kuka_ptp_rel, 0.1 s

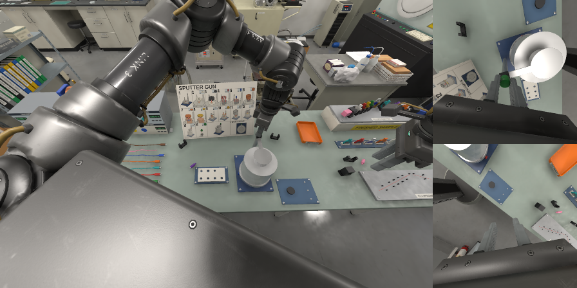R joints 126 41 -122 114 -73 22 81, 479 -311 1183, 0 0 -100, 98 -21 0, 34. L joints 110 -2 -122 86 -59 22 -95, 538 21 1080, 1 -1 -100, -100 7 -1, 20. Torso joints 863. Base. Camera 113 29 1547, 52 23 -82, 41 -91 0

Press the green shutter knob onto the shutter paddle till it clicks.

R: PTP_REL {A1 0.06, A2 0.03, A3 0.04, A4 0.17, A5 -0.01, A6 -0.01, A7 0.13}
L: PTP_REL {A1 0.34, A2 0.18, A3 0.20, A4 0.38, A5 -0.14, A6 0.10, A7 0.14}
L: GRIP(8.8)
